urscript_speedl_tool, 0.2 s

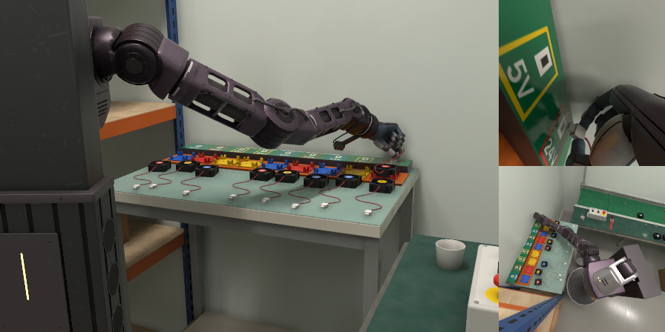R 384 341 1358, 66 70 -26, 46 -11 88, 3, tips 15 28 90, 17 49 91, 5 38 53, -9 36 47, -18 35 43. Base. Camera 379, -1 25 97, 100 3 0

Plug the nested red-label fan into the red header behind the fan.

speedl(in_tool([0.000, -0.004, 0.000, 0.00, 0.00, 0.00]), a=5)
rq_move(255)
set_thumb([0.000, 0.000, 0.000])
set_index([0.000, 0.000, 0.000])
set_middle([0.000, 0.000, 0.000])
set_ring([0.000, 0.000, 0.000])
set_little([0.000, 0.000, 0.000])
set_base([0.000, 0.000, 0.00])
